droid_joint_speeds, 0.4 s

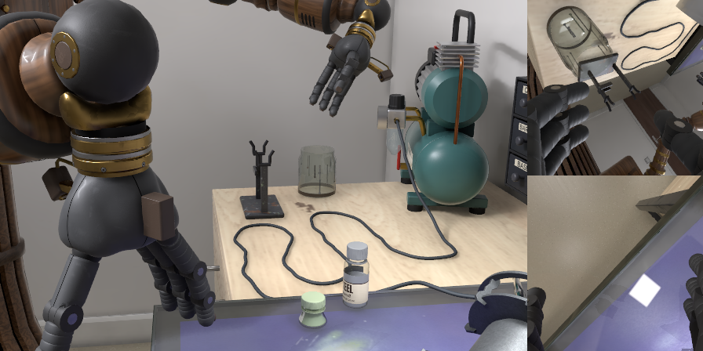R joints 51 0 60 0 -111 -90, 699 -237 77, 0 0 -100, 0 100 0, 126, tips 0 -75 145, 23 74 147, 0 74 147, -23 74 147. L joints -8 82 76 -48 91 -62, 426 524 147, 5 -76 -65, 69 -44 57, 60, tips 0 46 145, 23 -32 147, 0 -32 147, -23 -32 147. Torso joints 665. Camera 1080 -543 356, -58 76 -28, 79 61 0

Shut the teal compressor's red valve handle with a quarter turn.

[0.00, 0.00, 0.00, 0.00, 0.00, 0.00, 0.00, 0.000, 0.000, 0.000, 0.000, 0.000, 0.000, 0.000, 0.000, 0.000, 0.000, 0.000, 0.000, -0.54, 0.00, -0.35, 1.01, -0.28, -0.01, 0.75, 0.000, -0.032, 0.001, 0.000, 0.021, 0.000, 0.000, 0.021, 0.000, 0.000, 0.021, 0.000, 0.000]
